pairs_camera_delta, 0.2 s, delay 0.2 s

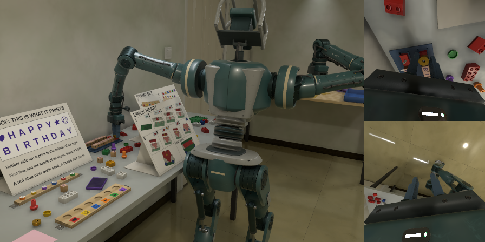R 646 -153 1676, -3 96 28, 6 28 -96, 31. L -361 75 1905, -3 97 26, 62 22 -75, 27. Base. Camera 633, 2 -96 -27

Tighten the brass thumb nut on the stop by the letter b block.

R: position x=+0 y=+0 z=+0 | L: position x=+0 y=+2 z=-2 rotation rx=-0.3 ry=+14.4 rz=+3.9 grip=+10 | base forward=+0 left=+0 turn_left=+0.0
